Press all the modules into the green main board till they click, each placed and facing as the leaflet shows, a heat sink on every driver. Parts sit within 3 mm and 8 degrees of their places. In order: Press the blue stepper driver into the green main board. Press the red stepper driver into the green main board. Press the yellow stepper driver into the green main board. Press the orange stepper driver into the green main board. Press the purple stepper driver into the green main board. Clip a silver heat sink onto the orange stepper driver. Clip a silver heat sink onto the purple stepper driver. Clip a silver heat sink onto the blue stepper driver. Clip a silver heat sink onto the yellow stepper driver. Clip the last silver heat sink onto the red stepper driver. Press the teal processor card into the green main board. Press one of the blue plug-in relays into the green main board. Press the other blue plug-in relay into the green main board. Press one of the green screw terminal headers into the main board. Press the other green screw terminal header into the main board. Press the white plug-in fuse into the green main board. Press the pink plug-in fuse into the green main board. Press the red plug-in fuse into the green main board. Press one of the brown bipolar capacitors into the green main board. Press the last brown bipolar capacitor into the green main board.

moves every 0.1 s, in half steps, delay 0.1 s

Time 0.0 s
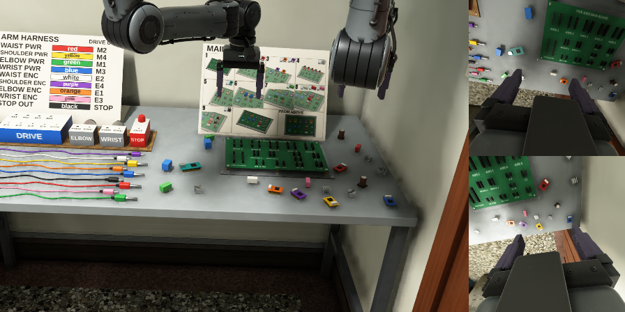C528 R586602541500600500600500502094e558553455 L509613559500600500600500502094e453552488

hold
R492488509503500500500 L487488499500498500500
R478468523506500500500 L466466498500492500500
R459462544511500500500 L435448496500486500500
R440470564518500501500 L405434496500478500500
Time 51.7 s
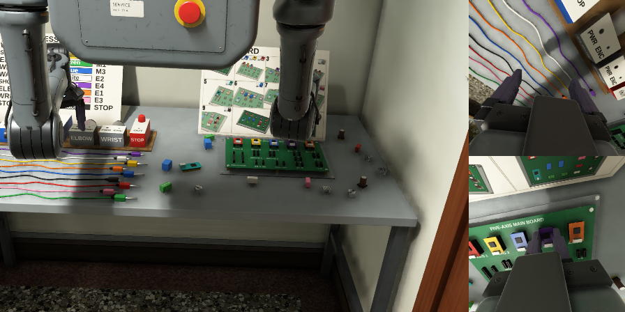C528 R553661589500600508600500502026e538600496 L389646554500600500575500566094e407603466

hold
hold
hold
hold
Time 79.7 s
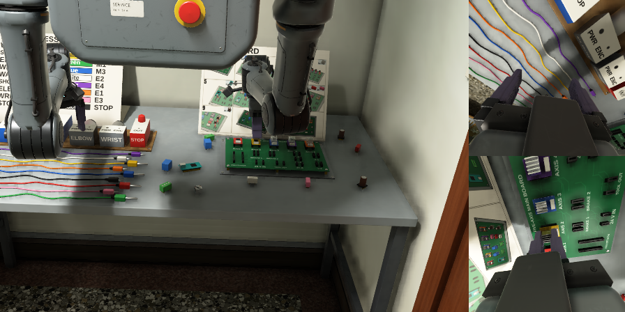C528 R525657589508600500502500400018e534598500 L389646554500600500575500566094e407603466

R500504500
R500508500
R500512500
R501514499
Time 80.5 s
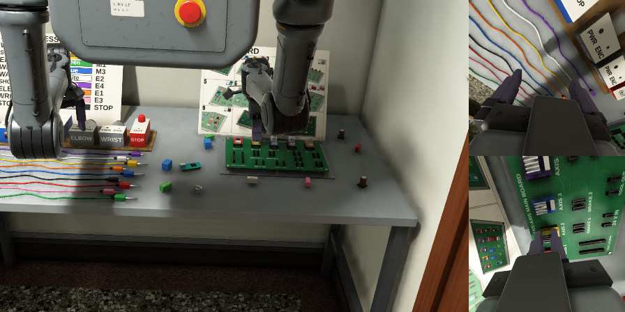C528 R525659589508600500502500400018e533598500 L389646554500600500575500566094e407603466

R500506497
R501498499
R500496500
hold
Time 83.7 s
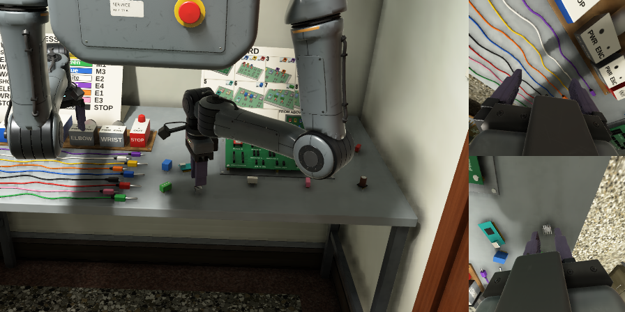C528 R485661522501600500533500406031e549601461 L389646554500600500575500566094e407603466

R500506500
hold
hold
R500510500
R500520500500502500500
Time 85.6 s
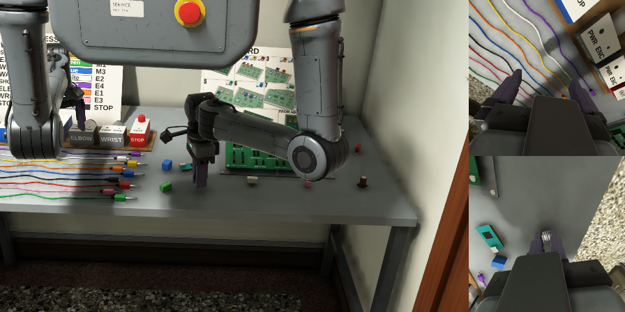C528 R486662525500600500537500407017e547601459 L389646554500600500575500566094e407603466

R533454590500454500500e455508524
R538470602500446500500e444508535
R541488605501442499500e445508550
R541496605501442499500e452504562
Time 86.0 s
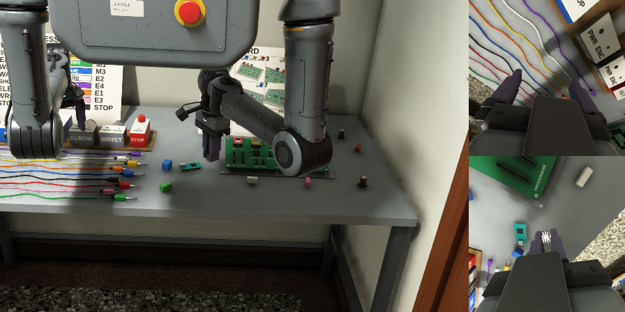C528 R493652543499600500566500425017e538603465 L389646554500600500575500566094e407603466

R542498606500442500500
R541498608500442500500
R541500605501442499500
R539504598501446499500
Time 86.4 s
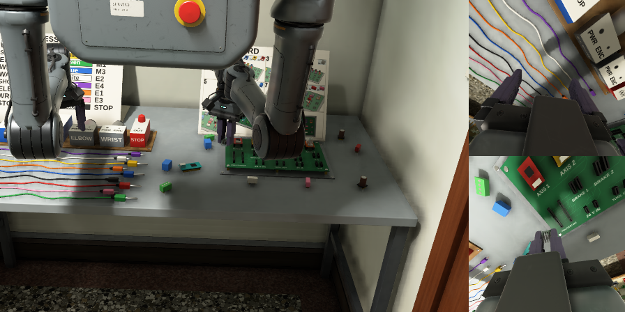C528 R502651567500600499592500461017e528603481 L389646554500600500575500566094e407603466

R533510587501452499500
R524516564503464500500
R518522542501476501500
R510522521500488500500
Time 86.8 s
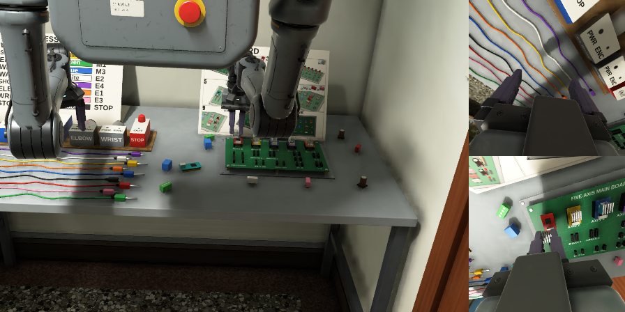C528 R510653586500600500600500496017e527599497 L389646554500600500575500566094e407603466

R503516508
R500510500
hold
R500500500
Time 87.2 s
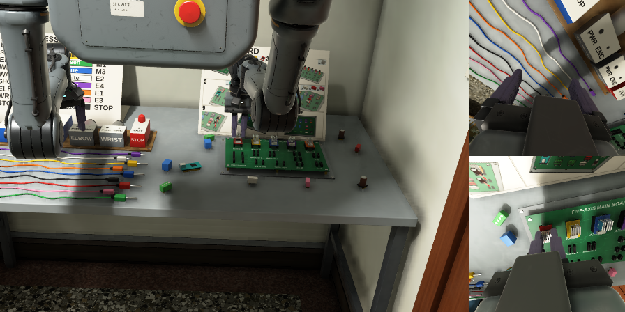C528 R511657589500600500600500502017e528598501 L389646554500600500575500566094e407603466

hold
hold
R499504499
R497508500
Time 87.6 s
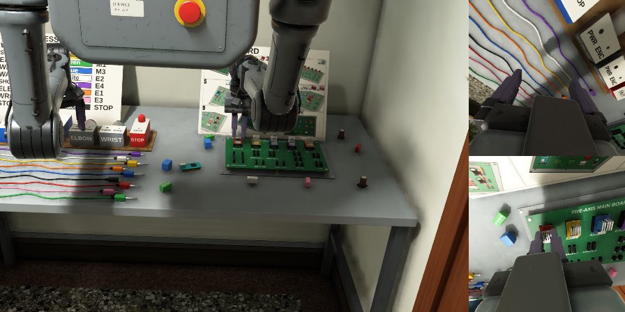C528 R511657589500600500600500502017e528598501 L389646554500600500575500566094e407603466

R500510500
R501512501
R501514499
R500516497
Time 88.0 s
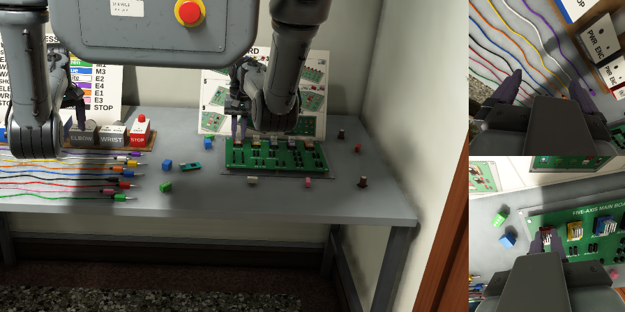C528 R511659589500600500600500502017e528598501 L389646554500600500575500566094e407603466

R500518497
R500514497
R501506499
R500498500
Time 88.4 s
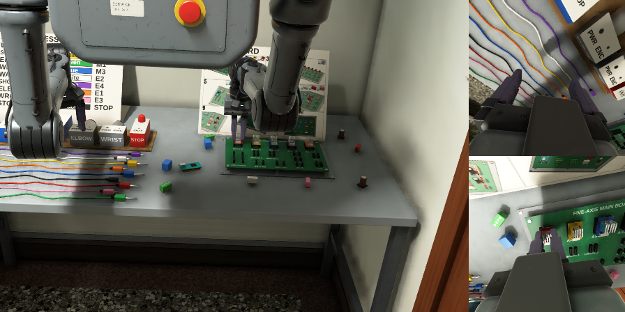C528 R511659589500600500600500502017e528598501 L389646554500600500575500566094e407603466

R500496500
hold
hold
R500496500500500500510
R500498500500500500509
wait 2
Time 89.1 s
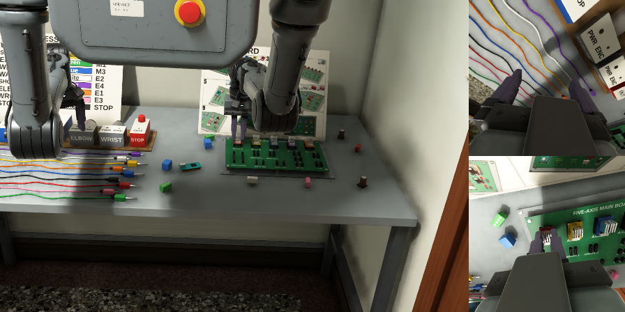C528 R511659589500600500600500502017e528598501 L389646554500600500575500566094e407603466

hold
hold
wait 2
R500482500
R497464497500502500500
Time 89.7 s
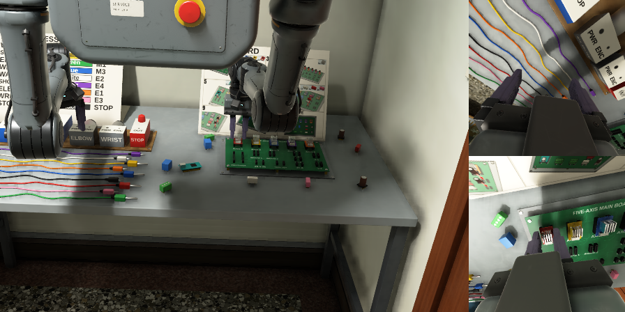C528 R511659589500600500600500502026e528598501 L389646554500600500575500566094e407603466

R484470485500514500500
R471486467500530500518
R449496443500552500500
R429500424500572500500
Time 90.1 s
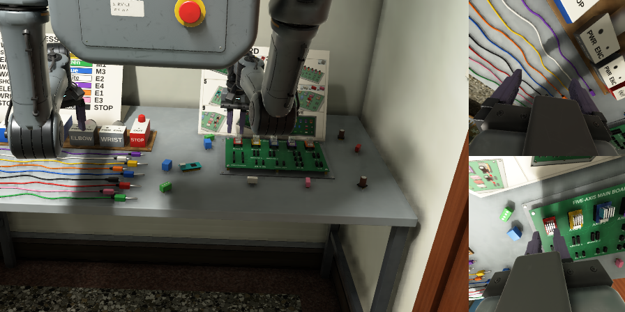C528 R507653586500600500600500490026e526599497 L389646554500600500575500566094e407603466

R421500414499580501500
R421500414499580501500
R421500417500580500500
R426504421500576500500
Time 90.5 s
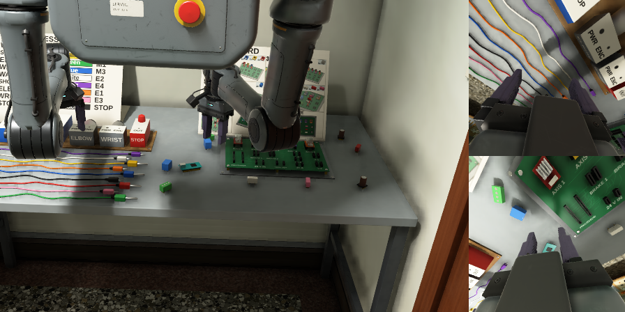C528 R491653568500600500577500437044e527602485 L389646554500600500575500566094e407603466

R442518436500560500500
R462532459500540500500
R481536479499520501500
R493532493
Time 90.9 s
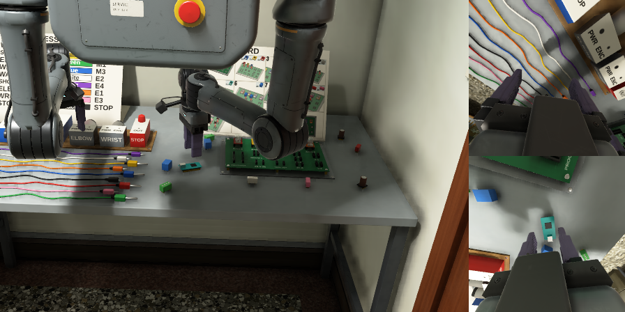C528 R478656554501600501541500409044e530603481 L389646554500600500575500566094e407603466

R500520500
hold
hold
hold
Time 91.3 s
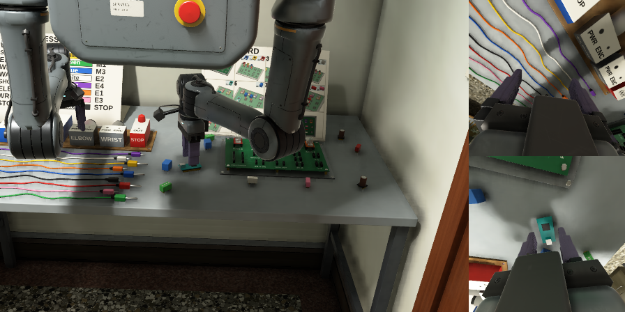C528 R477661553500600500539500408044e528603479 L389646554500600500575500566094e407603466

R499514501
R499526501
R500524500
R500518500500500500478
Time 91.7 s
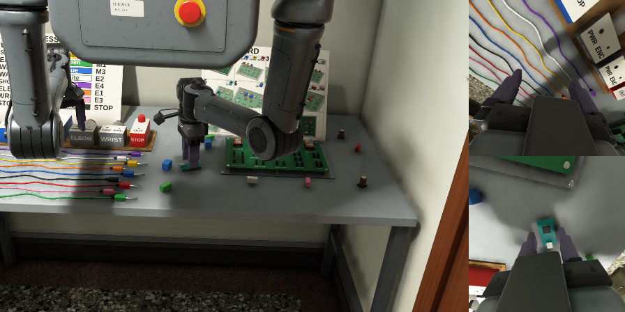C528 R477665553500600500539500408044e527603479 L389646554500600500575500566094e407603466

R500512500
hold
R500502500
hold
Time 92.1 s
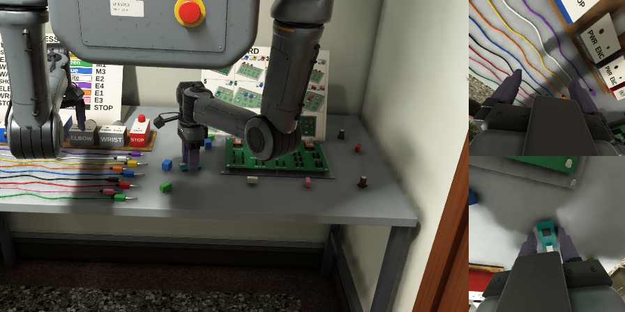C528 R477667553500600500539500408043e526603479 L389646554500600500575500566094e407603466

hold
hold
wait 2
R503488500500498500500
R507476501500494500500
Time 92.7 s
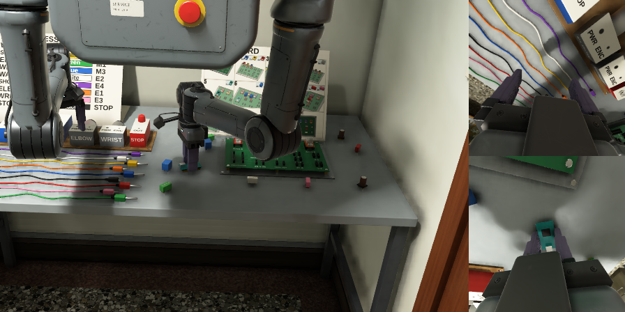C528 R477667553500600500539500408030e526603479 L389646554500600500575500566094e407603466

R520466508500480500500
R534458513500464500500
R554464518500446500500
R571476524500430500500
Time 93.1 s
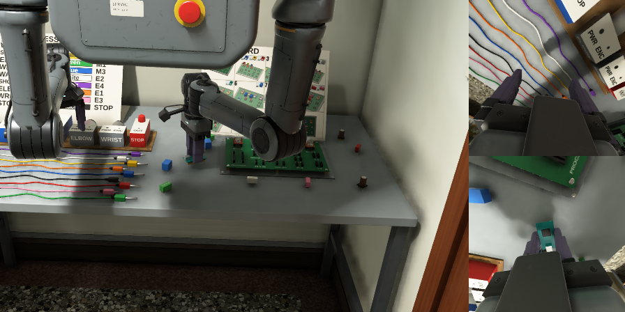C528 R481659555500600500553500415030e529603478 L389646554500600500575500566094e408603466

R580488526500422500500
R583496529500418500500
R580502526499422499500
R571504524501430499500
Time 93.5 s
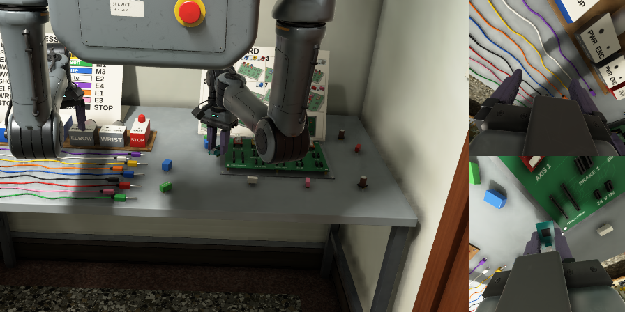C528 R498656560499600500591501458030e530603475 L389646554500600500575500566094e408603466

R551508518501446499500
R534512510500464500500
R519512507500482500500
R506508503
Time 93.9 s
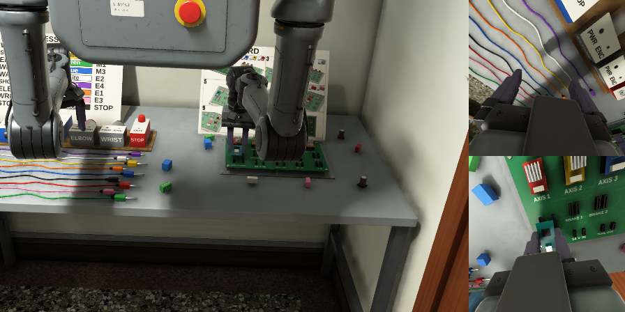C528 R511658564500600500600500499030e529603476 L389646554500600500575500566094e408603466

hold
R500502500500500500500
hold
hold
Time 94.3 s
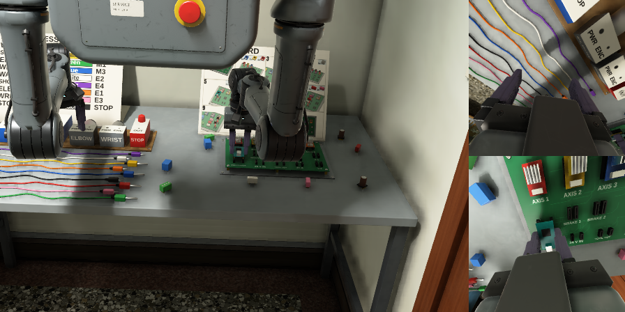C528 R511659564500600500600500502030e530603476 L389646554500600500575500566094e407603466

R500502500500498500500
R500506500
R500510500
R500512500
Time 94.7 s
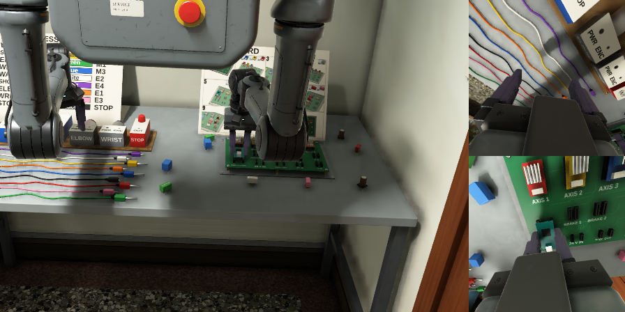C528 R511660564500600500600500503030e530603476 L389646554500600500575500566094e407603466

R500512500
R500514500
hold
hold
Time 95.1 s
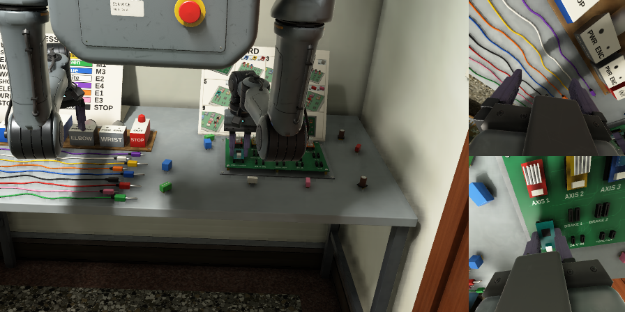C528 R511661565500600500600500503030e530603477 L389646554500600500575500566094e407603466

R500518497
R501524496
hold
hold
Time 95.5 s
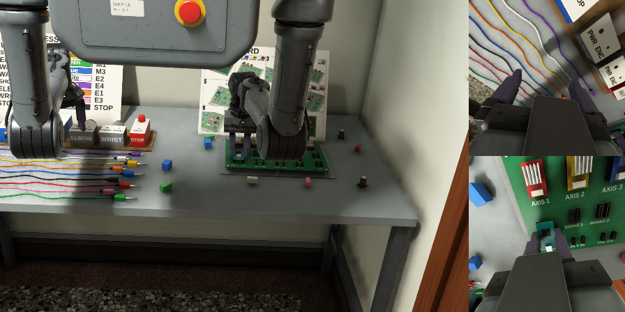C528 R511662565500600500600500503030e530603477 L389646554500600500575500566094e407603466

R500508497
R500498497
R501496499
hold
hold
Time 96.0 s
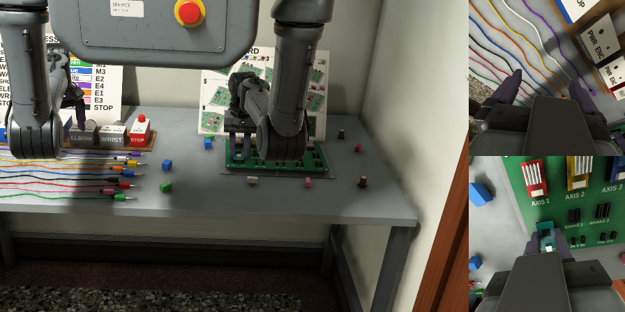C528 R511662565500600500600500503030e530603477 L389646554500600500575500566094e407603466

hold
R501498499500500500510
R501498499500500500508
hold
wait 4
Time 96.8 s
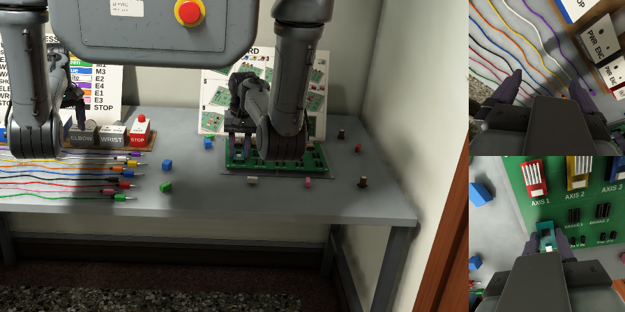C528 R511662565500600500600500503038e530603476 L389646554500600500575500566094e407603466

hold
hold
hold
R500480500
R496460499
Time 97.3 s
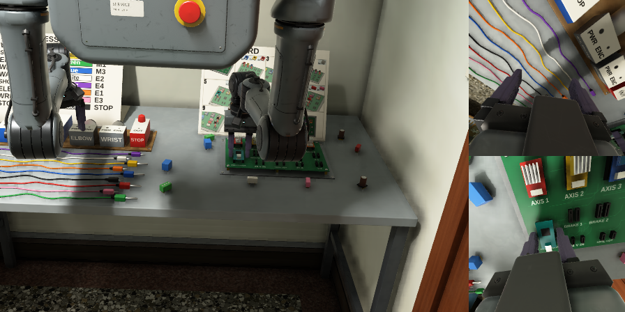C528 R512661564500600500600500503038e530603476 L389646554500600500575500566094e407603466

R477460495500504500500
R454472487499508499495
R422484475499512499500
R394494469500518500500
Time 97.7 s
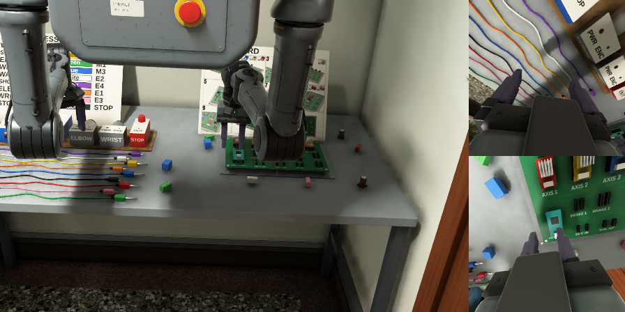C528 R504653562500600500600500499038e529603476 L389646554500600500575500566094e407603466

R383500466500520500500
R382502465501518501500
R382500465501518501500
R387502465499520501500
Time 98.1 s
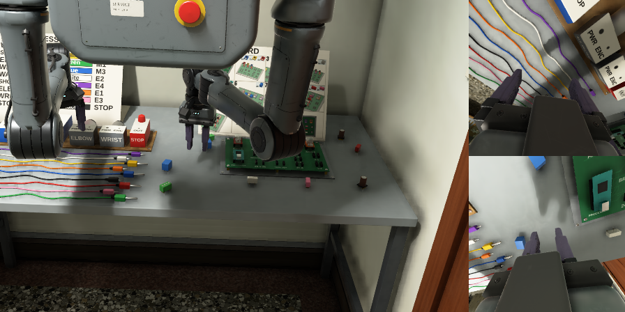C528 R478653555501600500599499484033e528603478 L389646554500600500575500566094e407603466

R412508474499516501500
R442518483501510501500
R472526492
R493528496499500501500
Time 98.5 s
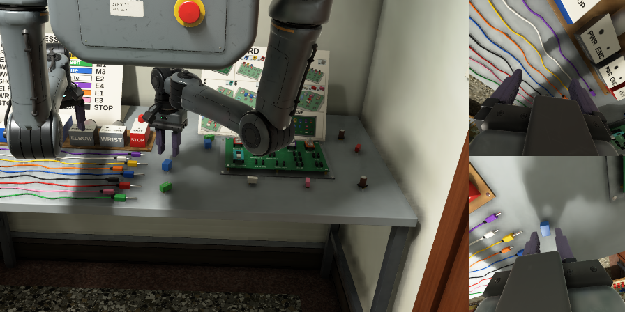C528 R461656550501600501596499474033e523602483 L389646554500600500575500566094e407603466

R500518500
hold
hold
hold
R500514500
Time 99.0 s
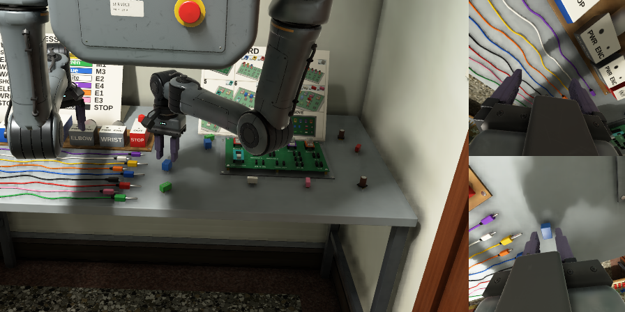C528 R461659550500600500597500474033e522602483 L389646554500600500575500566094e407603466

R499528501500502500500
R499528501
R500522500501500501478
R500514500
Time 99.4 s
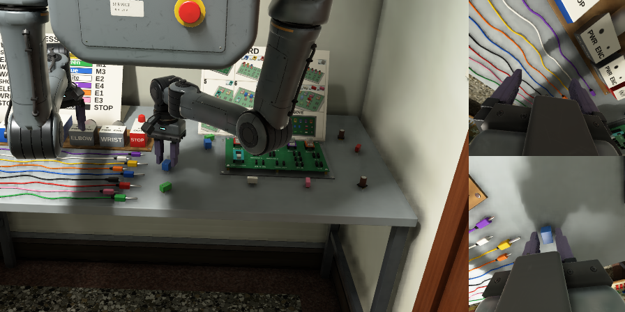C528 R461664550500600500596500473033e521602483 L389646554500600500575500566094e407603466

R500506500500500500500
hold
R500500500
hold
